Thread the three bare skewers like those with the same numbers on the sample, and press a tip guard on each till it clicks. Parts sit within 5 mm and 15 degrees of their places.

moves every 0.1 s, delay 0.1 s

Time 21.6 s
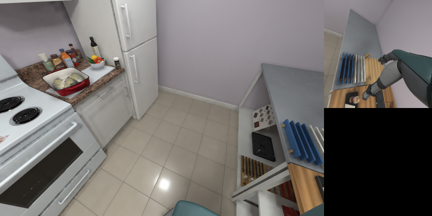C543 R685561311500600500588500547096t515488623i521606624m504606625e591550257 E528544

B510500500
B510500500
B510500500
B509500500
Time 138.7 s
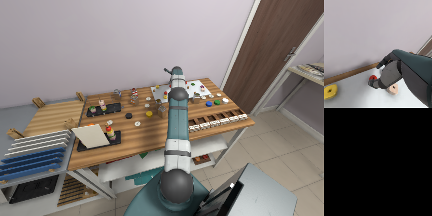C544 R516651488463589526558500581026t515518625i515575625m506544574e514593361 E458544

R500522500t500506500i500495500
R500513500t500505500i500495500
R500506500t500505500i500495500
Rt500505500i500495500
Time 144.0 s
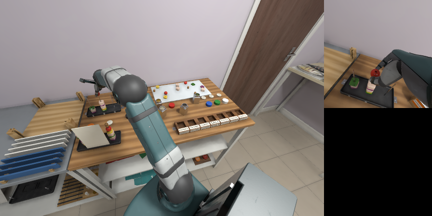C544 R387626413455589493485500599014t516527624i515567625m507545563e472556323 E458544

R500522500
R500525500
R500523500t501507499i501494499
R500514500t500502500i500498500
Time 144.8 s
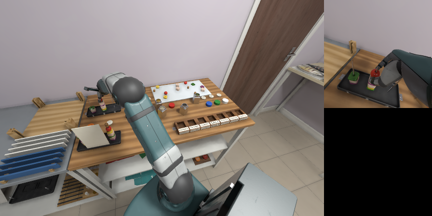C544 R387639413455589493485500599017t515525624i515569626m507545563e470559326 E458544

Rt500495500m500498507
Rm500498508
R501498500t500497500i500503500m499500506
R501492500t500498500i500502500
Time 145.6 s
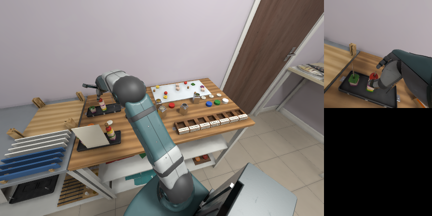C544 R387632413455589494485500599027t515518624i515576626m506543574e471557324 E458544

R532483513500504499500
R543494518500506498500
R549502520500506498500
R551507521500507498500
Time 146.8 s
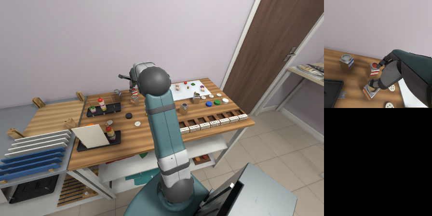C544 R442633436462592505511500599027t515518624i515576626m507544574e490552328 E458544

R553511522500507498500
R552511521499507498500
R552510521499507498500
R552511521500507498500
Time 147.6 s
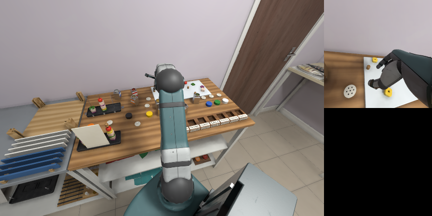C544 R485642455469594510532500595027t515518624i515576626m507544574e503560340 E458544

R552511521500506498500
R552511521499506498500
R552510520499506498500
R550510519500505498500
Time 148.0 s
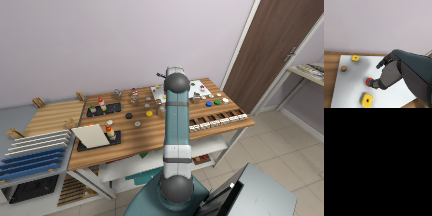C544 R507647464472595511540501592027t515518624i515576626m507544574e510568347 E458544

R546509518500505498500
R537508515500504499500
R526506510500503499500
R515503505
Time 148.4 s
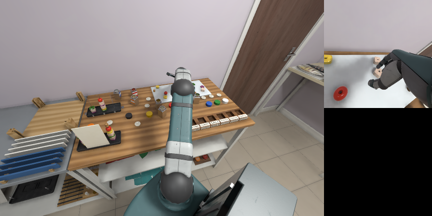C544 R526651472475596512547501588027t515518624i515576626m507544574e518579354 E458544

R507501502
hold
hold
R500499500
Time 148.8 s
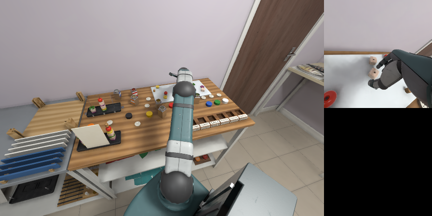C544 R529652473476596513547500588027t515518624i515576626m507544574e519580355 E458544

hold
R501499501
R503499505
R505500509
R505508510500501500500
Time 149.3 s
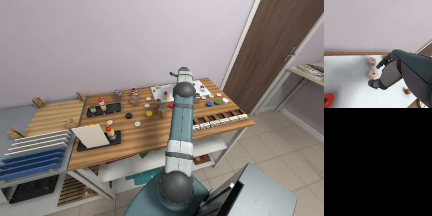C544 R530651475476596513547500588027t515518624i515576626m507544574e519582355 E458544

R504515508t500506500i500494500
R502519504
R501518501i500494500
R500511500t500505500i500494500
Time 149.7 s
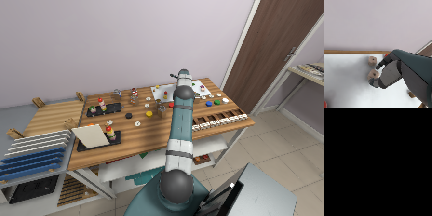C544 R531657478476596513548500588020t515522625i515571626m507544574e520588358 E458544

R500505500t500504500i500494500
Rt500504500i500494500
Rt500503499i501496499m500500499
Rt500507498i501493498m500500497
Rt500509497i501491497
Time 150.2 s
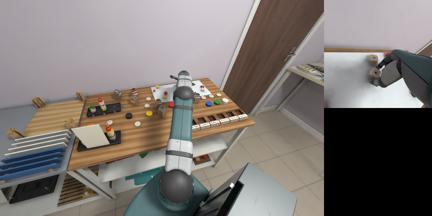C544 R532659478476596513548500588016t515524625i515567626m507544574e520589359 E458544

Rt500509498m500500497
Rt501510498i501491498m500500497
R500499500m500500497
R500493500m500500497
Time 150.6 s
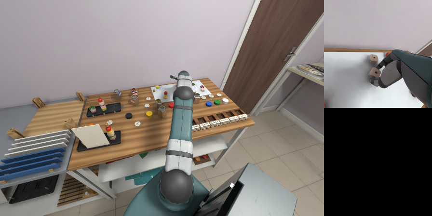C544 R532660478476596513548500588014t515526624i515566625m507544570e520589359 E458544

R497486499
R488481495500499500500m500500497
R476480490500497500500
R462481485500495500500m500500497
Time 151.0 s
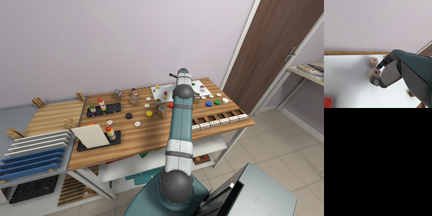C544 R528654476475596513547500588014t515526624i515567625m507544567e519586357 E458544

R453484481500493500500
R449486479500492500500m500501498
R448487479499492500500
R448487479499492500500
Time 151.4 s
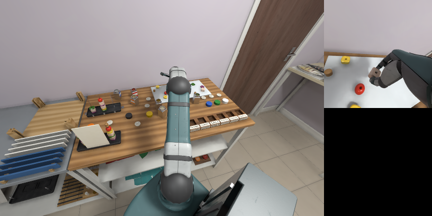C544 R509647468475596511538500593014t515526624i515567625m507544564e512573351 E458544

R448488479500492500500
R447488479500492500500
R447488479499492500500
R447487479499492500500
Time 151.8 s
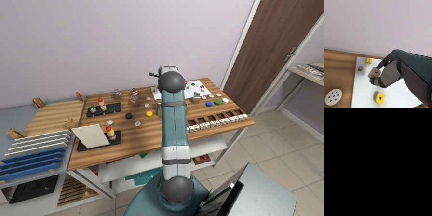C544 R487642459474596508526500596015t515526624i515567625m507545564e504564344 E458544

R447487479500491500500
R446488479500491500500
R446489479500491500500
R447488479500491500500
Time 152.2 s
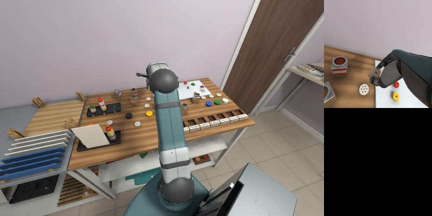C544 R465637450473596504514500599015t515526624i515567625m507545564e497558338 E458544

R447488478499491500500
R447487478499491501500
R447488479500491501500
R447488479500491500500
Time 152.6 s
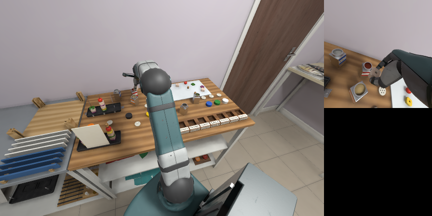C544 R443632440473596500500500600015t515526624i515567625m507545564e490556333 E458544

R447488478500491500500
R446488478500491500500
R446487478500491500500
R447488478500491500500
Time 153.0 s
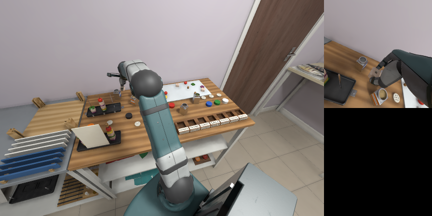C544 R421627431473596496487500599015t515526624i515567625m507545564e483555329 E458544

R447488478500491500500
R447488478500491500500
R447489478500492501500
R447489478500492501500
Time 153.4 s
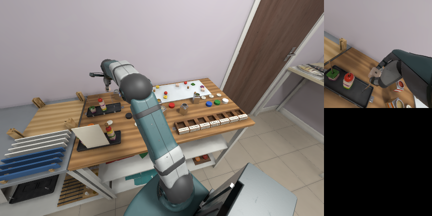C544 R399621422474596492473500596015t515526624i515567625m507545564e476557328 E458544

R448490479500492500500
R452493480500492500500
R458498482500493500500
R465504485500495501500
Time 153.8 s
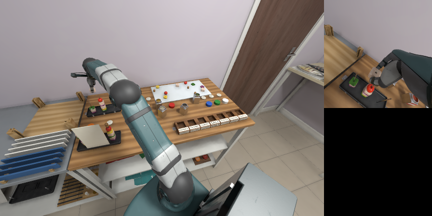C544 R379618413475596489462500593015t515526624i515567625m507545564e466563328 E458544

R473509488500496501500
R483511493
R491510496
R497507498
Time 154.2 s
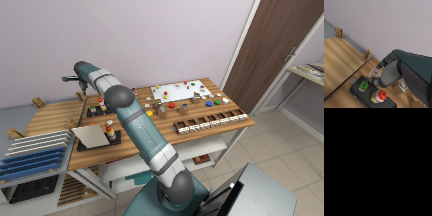C544 R369622409475596488458500591015t515526624i515567625m507545564e460568328 E458544

R499503499
hold
hold
hold
R501502500502499501500
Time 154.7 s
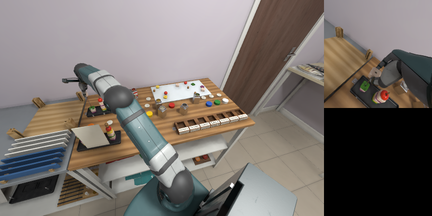C544 R368623409475596488458500591015t515526624i515567625m507545564e460569328 E458544

R501505499503498501500
R501506499503499501500
R500508500502499501500
R500509500
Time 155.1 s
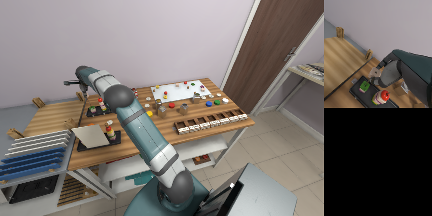C544 R369626409474596491456496590015t515526624i515567625m507545564e461567327 E458544

R500511500
R500518499500501501500
R501528500
R501537500499502501500
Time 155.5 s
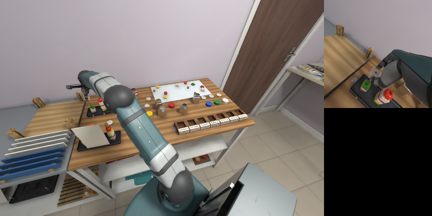C544 R369634409473596492457495590015t516526624i515566625m507545564e460568328 E458544

R501539500499502502500
R500532500499502502500
R500523501t501506499i501493498m500500499
R501513500t500502500i500498500
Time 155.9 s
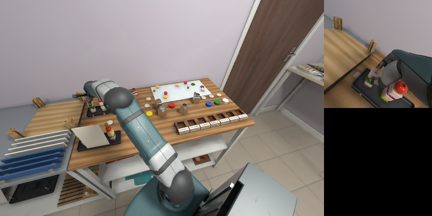C544 R369646409471595491459496591015t516526624i515566625m507545564e459571329 E458544

R501505500t500499500i500501500m500500501
Rt500497500i500503500m500500501
Rt500495500i500505500
Rt500493500i500508500m500499504
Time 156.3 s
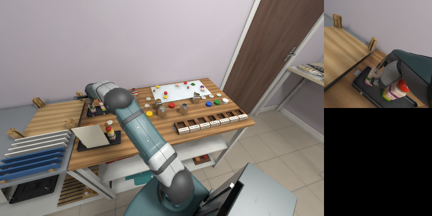C544 R369649409470595491459496591019t515523624i515569626m507545564e458572330 E458544

Rt500496500i500506500m500499507
Ri500503500m500499507
R500498500m499500506
R500491500
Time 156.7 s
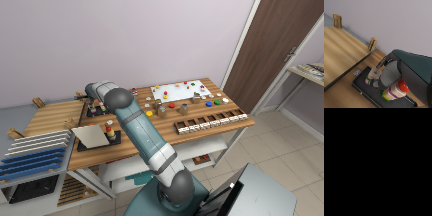C544 R369648409470595491459496591026t515518624i515575626m507543572e459572330 E458544

R500481500m500500503
R500467500
R500459500m500500501
R501462500
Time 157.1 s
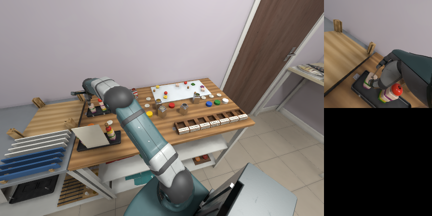C544 R369636409470595491459496591026t515518624i515575626m506543574e460568328 E458544

R504470501500501500500
R514481504500502500500
R527490507500504500500
R541499511500506499500
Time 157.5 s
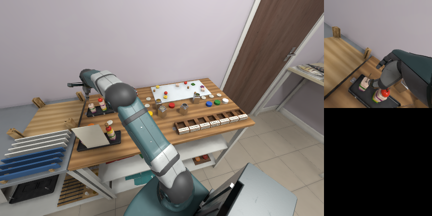C544 R373627410470595492461496592026t515518624i515575626m506543574e463565327 E458544

R549505513499507499500
R553508514499507499500
R554509514500508499500
R554509514500508499500
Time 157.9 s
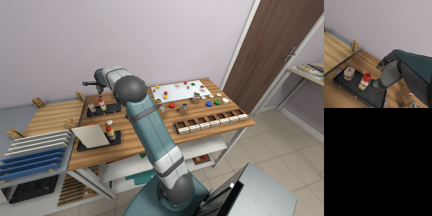C544 R393629415470595494471497596026t515518624i515575626m506543574e472557325 E458544

R553509514499508499500
R553509515499508499500
R554509515500509499500
R555509515500509499500
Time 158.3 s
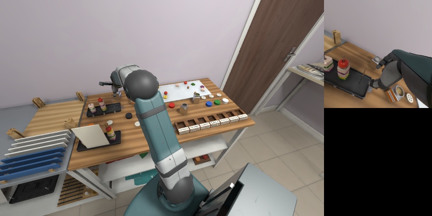C544 R415633421470595497483497598026t515518624i515575626m506543574e481553324 E458544

R554509514499509499500
R554509514499509499500
R554509515500509499500
R554508515500509500500
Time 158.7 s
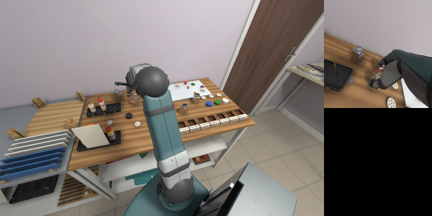C544 R441638428471596501497498600026t515518624i515575626m506543574e490550325 E458544

R554509514499510500500
R555509514499510499500
R555509514499509499500
R554509514500509499500
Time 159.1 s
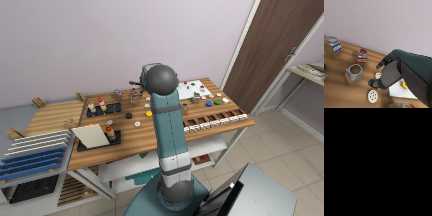C544 R460641433471596504510499599026t515518624i515575626m506543574e495550327 E458544

R554509514500509499500
R555509514500510500500
R554509514499510500500
R552511513499509499500
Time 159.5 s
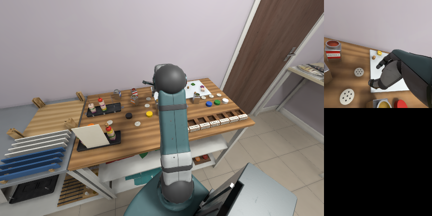C544 R485645440472596507526500597026t515518624i515575626m506543574e503552331 E458544

R546512512500507499500
R535513509500506499500
R523512505500504500500
R512508502
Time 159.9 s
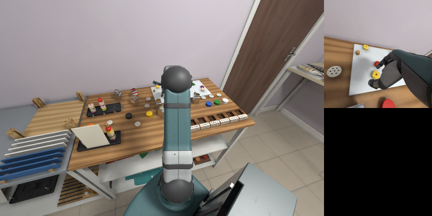C544 R499650444474596509534500594026t515518624i515575626m506543574e507555335 E458544

R504504501
R501501500
hold
hold
hold
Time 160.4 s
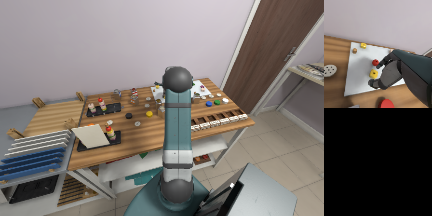C544 R501652444474596510535500594026t515518624i515575626m506543574e508556336 E458544

R502503503
R503507507
R504512510500500500500
R505516511t500505500i500494500
R504516507
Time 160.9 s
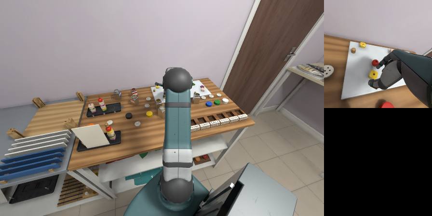C544 R502655447474596509535500594026t515518624i515575626m506543574e508558339 E458544

R502514503t500505500i500494500
R500508500t500504500i500494500
R500504499500500500500t500504500i500494500
Rt500504500i500494500
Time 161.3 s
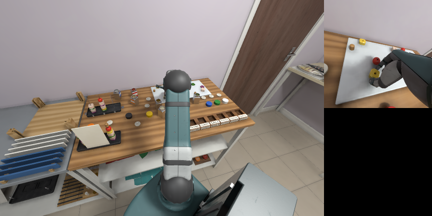C544 R503660449474596510535500594017t515524624i515569626m506543574e509562342 E458544

Rt500501500i500497499
Rt500505499i501494498m500500499
Rt500509498i501490497m500500497
hold
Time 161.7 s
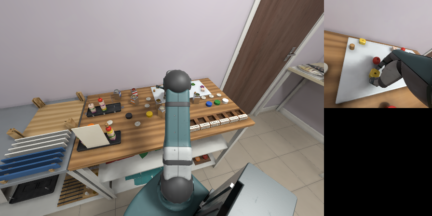C544 R503660448474596509535500594015t516525625i515566626m506543574e509562342 E458544

Rt500510498i501490498m500500497
R500499500m500500497
R500494500m500500497
R498487500
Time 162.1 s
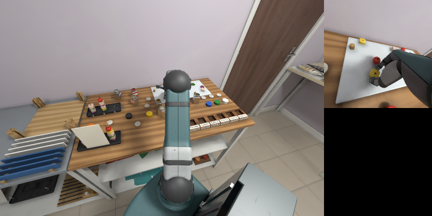C544 R503660448474596509535500594014t515525624i515565626m506544570e509562342 E458544

R490481498500499500500m500500497
R480478494500497500500
R467479490500494500500
R456480487500492500500m500500497
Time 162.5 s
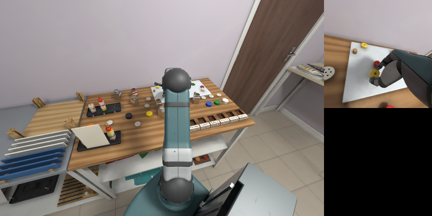C544 R499653447474596509533500594014t515525624i515565626m506544567e507558339 E458544

R451481487500491500500
R449483486500491500500
R449484485500491500500m500501498
R448483485500491500500
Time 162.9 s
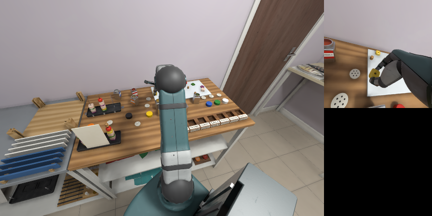C544 R477645441473596506519500598014t515525624i515565626m506544564e500553331 E458544

R448484486500491500500
R448484486500491500500
R448484485500491501500
R448483485499491501500
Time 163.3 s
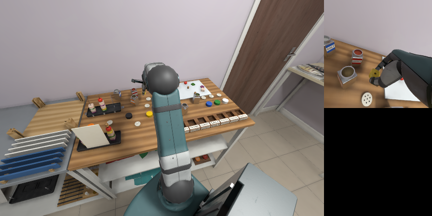C544 R458639435473596503507499600014t515525624i515565626m506545563e495551328 E458544

R448483485499491500500
R448484485500491500500
R448484485500491500500
R448483485500491500500
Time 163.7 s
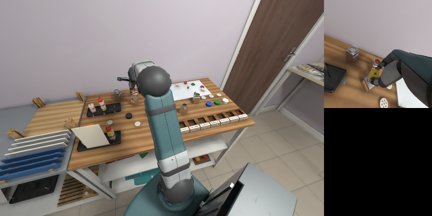C544 R437632429473596498494500600014t515525624i515565626m506545563e489550325 E458544

R448484485500491501500
R448484485500492501500
R448484485500492501500
R449484485500492500500
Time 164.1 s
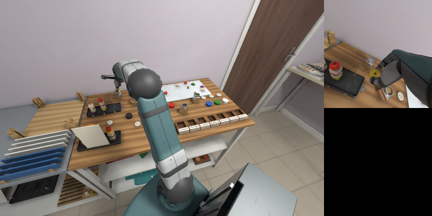C544 R416625423473596495481500598014t515525624i515565626m506545563e482552324 E458544

R449485484500492500500
R448486484500492500500
R448489485500492500500
R449493485500492500500
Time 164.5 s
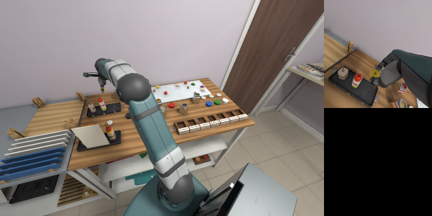C544 R394618416474596491470500595014t515525624i515565626m506545563e474556325 E458544

R454499486500493501500
R459504487500494501500
R469511490500496501500
R479516494500497501500
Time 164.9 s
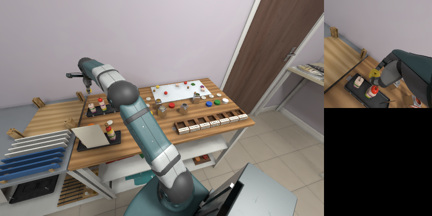C544 R373618410476596489459500591014t515525624i515565626m506545563e462566327 E458544

R488516496
R495512498
R499508499
hold
